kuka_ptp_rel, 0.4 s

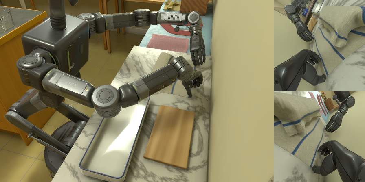R joints 92 11 -70 59 89 -60 -52, 664 47 882, 35 3 -94, 3 100 5, 50, tips 15 14 125, 21 79 125, 4 79 125, -12 79 122, -28 81 109. L joints 95 44 -74 53 117 -75 -91, 665 307 882, 34 -3 -94, -2 100 -4, 49, tips 15 -15 124, 21 -79 125, 4 -79 125, -12 -79 121, -27 -82 110. Torso joints 178. Base. Camera 644 -748 1528, -22 72 -65, 96 29 0

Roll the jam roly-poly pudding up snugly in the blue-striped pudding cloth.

R: PTP_REL {A1 -0.73, A2 -0.49, A3 0.05, A4 -1.14, A5 -0.13, A6 0.50, A7 -1.04}
R: GRIP(49.8)
L: PTP_REL {A1 -0.91, A2 -0.54, A3 0.23, A4 -1.03, A5 -0.09, A6 0.38, A7 -1.00}
L: GRIP(49.7)
